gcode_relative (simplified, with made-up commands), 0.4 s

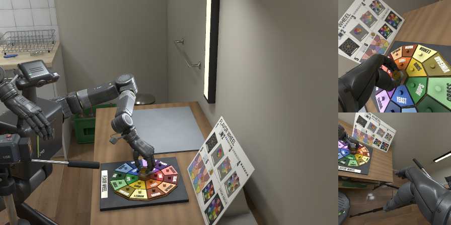R 267 -274 394, -1 1 -100, 100 0 -1, 96, tips 15 -12 123, 21 106 124, 4 106 125, -13 107 122, -28 104 102. L 525 63 71, 0 1 -100, -99 16 0, 22, tips 16 -27 124, 24 -64 125, 7 -64 125, -9 -41 60, -21 -39 54. Base. Camera 1021 -1233 997, -25 87 -43, 96 28 -1

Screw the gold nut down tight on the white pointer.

T2 G91 G1 X-0.1 Y0.3 Z0.7 A-0.1 B0.2 C-34.9 S7.4
T2 M100 (middle) -0.8 1.0 -0.1
T2 M100 (ring) -0.1 -0.4 -1.6
T2 M100 (little) -0.2 -0.4 -1.3
